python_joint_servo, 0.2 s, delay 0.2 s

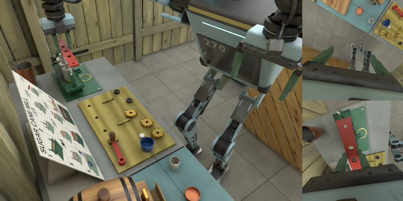R joints 148 71 -111 90 -82 91 -57, 510 -492 178, 1 2 -100, -96 28 0, 33. L joints 150 50 -82 121 120 -104 77, 386 206 316, 0 0 -100, 0 -100 0, 110. Torso joints 306. Base. Camera 876 307 641, -55 -49 -67, -68 73 2
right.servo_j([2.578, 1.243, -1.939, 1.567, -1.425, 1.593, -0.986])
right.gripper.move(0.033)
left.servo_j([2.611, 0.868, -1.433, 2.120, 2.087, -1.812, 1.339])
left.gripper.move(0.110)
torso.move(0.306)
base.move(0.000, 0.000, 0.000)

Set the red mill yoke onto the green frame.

right.servo_j([2.554, 1.260, -1.948, 1.453, -1.445, 1.574, -1.152])
right.gripper.move(0.000)
